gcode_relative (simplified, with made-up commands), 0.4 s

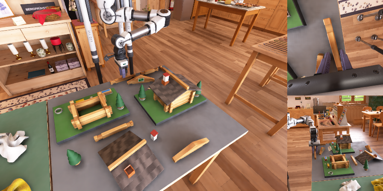R 529 -12 846, 0 0 -100, -99 -16 0, 28. Base. Camera 1313 -155 1372, -69 26 -67, 35 94 0

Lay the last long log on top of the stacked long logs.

G91 G1 X-0.2 Y1.3 Z-25.2
